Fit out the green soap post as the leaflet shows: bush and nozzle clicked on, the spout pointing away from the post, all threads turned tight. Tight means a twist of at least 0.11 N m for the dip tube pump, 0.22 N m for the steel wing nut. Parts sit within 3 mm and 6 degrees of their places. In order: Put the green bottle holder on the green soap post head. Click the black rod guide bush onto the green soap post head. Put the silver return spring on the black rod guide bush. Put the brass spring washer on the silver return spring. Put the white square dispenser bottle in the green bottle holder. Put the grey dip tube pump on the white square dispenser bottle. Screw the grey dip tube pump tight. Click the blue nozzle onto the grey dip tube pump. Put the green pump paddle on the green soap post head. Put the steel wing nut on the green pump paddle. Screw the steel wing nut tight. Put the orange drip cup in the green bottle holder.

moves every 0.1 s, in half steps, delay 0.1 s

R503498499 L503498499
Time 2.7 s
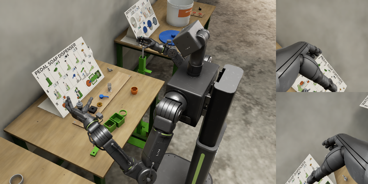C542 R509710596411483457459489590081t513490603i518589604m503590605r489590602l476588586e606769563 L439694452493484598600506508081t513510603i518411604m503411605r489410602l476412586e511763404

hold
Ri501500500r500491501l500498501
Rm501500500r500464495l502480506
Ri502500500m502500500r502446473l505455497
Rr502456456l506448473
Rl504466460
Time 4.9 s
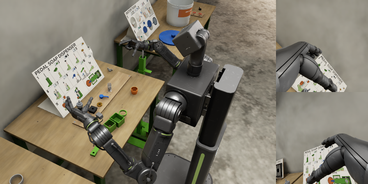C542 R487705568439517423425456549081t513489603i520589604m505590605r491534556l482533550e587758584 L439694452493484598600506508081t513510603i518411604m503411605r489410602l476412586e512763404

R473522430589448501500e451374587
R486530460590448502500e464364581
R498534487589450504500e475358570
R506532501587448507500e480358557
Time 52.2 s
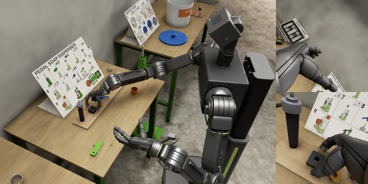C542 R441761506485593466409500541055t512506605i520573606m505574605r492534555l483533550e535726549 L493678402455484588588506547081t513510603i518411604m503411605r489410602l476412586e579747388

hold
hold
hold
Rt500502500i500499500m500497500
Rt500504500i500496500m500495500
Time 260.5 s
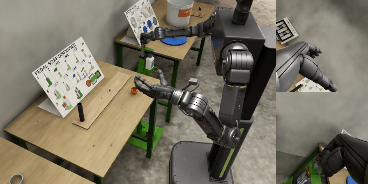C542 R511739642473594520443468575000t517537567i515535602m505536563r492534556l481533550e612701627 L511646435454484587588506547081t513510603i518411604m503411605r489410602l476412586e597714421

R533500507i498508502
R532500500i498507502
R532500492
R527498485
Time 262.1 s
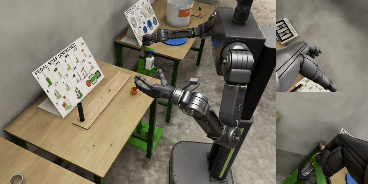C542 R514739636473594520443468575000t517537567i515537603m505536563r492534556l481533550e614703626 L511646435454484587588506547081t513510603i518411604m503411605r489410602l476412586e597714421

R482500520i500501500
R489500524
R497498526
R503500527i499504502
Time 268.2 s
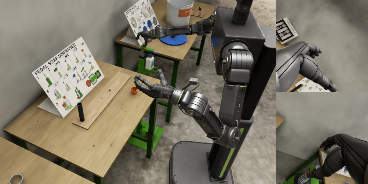C542 R510732633476594525433465566061t513502605i520576605m505576605r492534556l482533550e610699629 L511646435454484587588506547081t513510603i518411604m503411605r489410602l476412586e597714421

R498518401517456489500t500507500i500495500m500496500r500500499l500500499
R498520401517456489500t500502500i500499500m500499500r500500499l501500500
R499520399517456489500t500506500i500497500m500497500e485510489
R498520401519456490500t500498500i500502500m500501500r500500501e481512489
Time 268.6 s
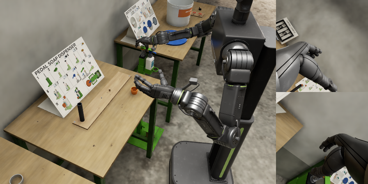C542 R510736617475593529417464544054t513507605i520573605m505573605r492534555l482533550e609701627 L511646435454484587588506547081t513510603i518411604m503411605r489410602l476412586e597714421

R498518401519456490500t500498500e477512487
R498520401520456488500i500502500
R498518401518456487500
R498520401517456489500
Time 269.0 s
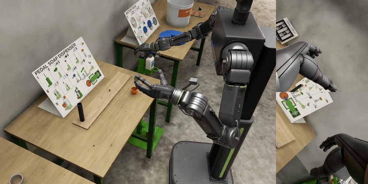C542 R509739601474591533407467518056t512505605i520574605m505574605r492534556l483533550e606704625 L511646435454484587588506547081t513510603i518411604m503411605r489410602l476412586e597714421

R498520401517456489500
R498520401517456489500
R498520401517456489500
R498518401517456489500
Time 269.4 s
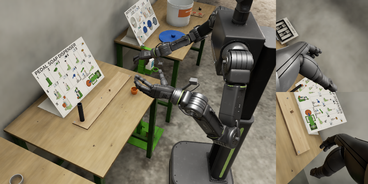C542 R508742587471589536404471495056t512505605i520574605m505574605r492534556l483533550e602707621 L511646435454484587588506547081t513510603i518411604m503411605r489410602l476412586e597714421

R500520402518456487500e458508472
R499518403518456487500e454506472
R499518403519456490500e453506469
R499520403517456489500
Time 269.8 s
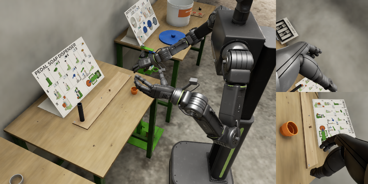C542 R507745571468587538407480469057t512505605i520574605m505574605r492534556l483533550e595709616 L511646435454484587588506547081t513510603i518411604m503411605r489410602l476412586e597714421

R499518403517456489500
R499518403517456489500
R499516408517460489500
R499516419515464490500
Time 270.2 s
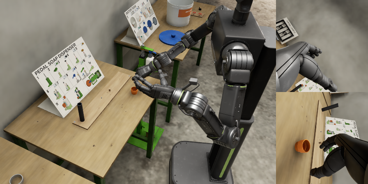C542 R506749553464585539419492442057t512505605i520574605m505574605r492534556l483533550e588710610 L511646435454484587588506547081t513510603i518411604m503411605r489410602l476412586e597714421

R499512436511472492500
R500508454507478495500
hold
R501500489
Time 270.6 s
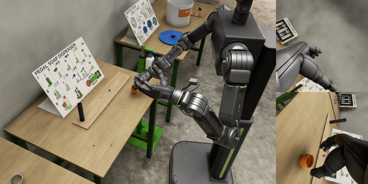C542 R506751542461584539428499430057t512505605i520574605m505574605r492534556l483533550e581711604 L511646435454484587588506547081t513510603i518411604m503411605r489410602l476412586e597714421

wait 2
R502498501500500500500
hold
Re484486507
Re466466520
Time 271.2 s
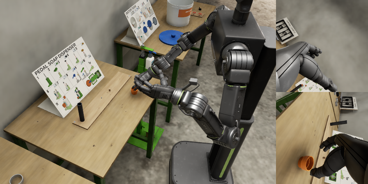C542 R505751541461584538430500429057t512505605i520574605m505574605r492534556l483533550e581711603 L511646435454484587588506547081t513510603i518411604m503410605r489410602l476412586e597714421

Re449446526
Re439434528
Re437428522
Re436426517
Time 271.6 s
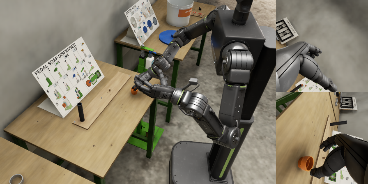C542 R505751541461583539430500429057t512505605i520574605m505574605r492534556l483533550e574704607 L511646435454484587588506547081t513510603i518411604m503411605r489410602l476412586e597714421

Re450440511
hold
hold
hold
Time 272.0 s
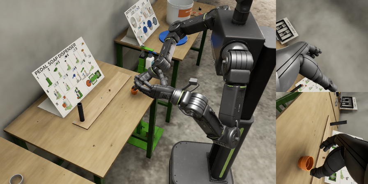C542 R505751541461583539430500429057t512505605i520574605m505574605r492534556l483533550e566694609 L511646435454484587588506547081t513510603i518411604m503411605r489410602l476412586e597714421

hold
hold
R495516509
R488534518
R481550526
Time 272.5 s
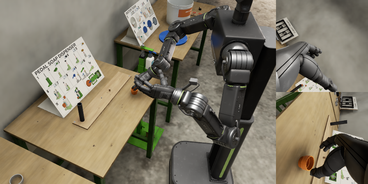C542 R505751542461584538430500429057t512505605i520574605m505574605r492534556l483533550e565694609 L511646435454484587588506547081t513510603i518411604m503411605r489410602l476412586e597714421

R477556529
R478552527
R480542523
R489526517
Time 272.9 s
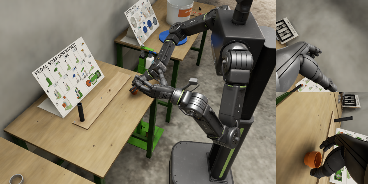C542 R501761546461584539430500429057t512505605i520574605m505574605r492534556l483533550e567696609 L511646435454484587588506547081t513510603i518411604m503410605r489410602l476412586e597714421

R495512509500500500500
hold
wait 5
R503498504
hold
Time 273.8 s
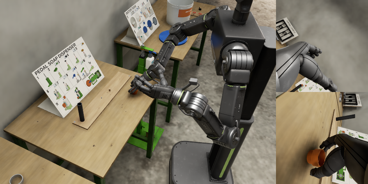C542 R500763548461584539430500429057t512505605i520574605m505574605r492534556l483533550e567697608 L511646435454484587588506547081t513510603i518411604m503411605r489410602l476412586e597714421

hold
hold
R499500502t500502500i500498500m500497500
R497502501t500504500i500496500m500495500
Ri500496500
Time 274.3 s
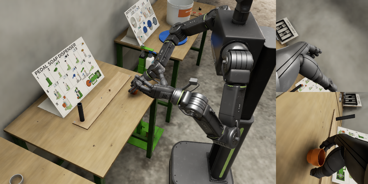C542 R500763548461584539430500429056t512505605i520574605m505574605r492534556l483533550e567697608 L511646435454484587588506547081t513510603i518411604m503411605r489410602l476412586e597714421

R500498500t500504500i500495500m500495500
R502488501t500504500i500495500m500495500
R502476501t500504500i500495500m500495500e492484507
R502470501t500504500i500495500m500495500
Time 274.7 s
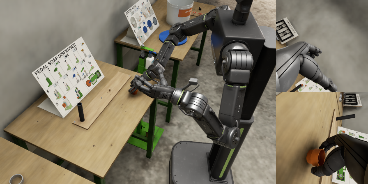C542 R499763548461584539430500429045t513510605i520568605m505567605r492534556l483533550e567697608 L511646435454484587588506547081t513510603i518411604m503411605r489410602l476412586e597714421

R502472501t500504500i500495500m500495500
R503480499t500504500i500495500m500495500
R502488501t500499500i500500499m500495500
Rm500495500
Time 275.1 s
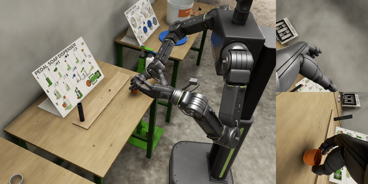C542 R499759548461584539430500429038t512512605i520564606m505561605r492534556l483533550e566694609 L511646435454484587588506547081t513510603i518411604m503411605r489410602l476412586e597714421

Rm500495500
Rm500495500
Rt500505499i500499500m500499499r500500499
R513498501500498500500t501510499i500496501m500498499r500500498l500500498
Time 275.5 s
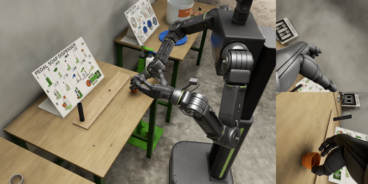C542 R499759548461584539430500429036t513511605i520564605m505555605r492534556l483533550e566694610 L511646435454484587588506547081t513510603i518411604m503411605r489410602l476412586e597714421

R534494501t500505500m500495500r500500499l499500500
R566490500500496500500t500505500i500496500m500496500
R598484502500494500500t499504501i500495500m500496501r500500501l500500501
R625482501500492500500t500504500i500495500m500495500e546502544
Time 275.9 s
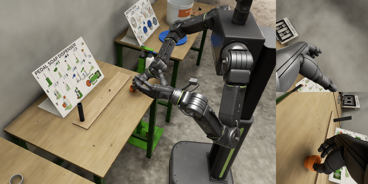C542 R504758548461584538430500428025t513518604i520560605m505551605r492534555l482533550e568694611 L511646435454484587588506547081t513510603i518411604m503410605r489410602l476412586e597714421

R639478502500490500500t500505500i500495500
R647478504500490500500t500506500i500495500m500495500
R647478511498490499500i500495500m500495500
R646480526498490499500t500505500i500495500m500495500e570490555
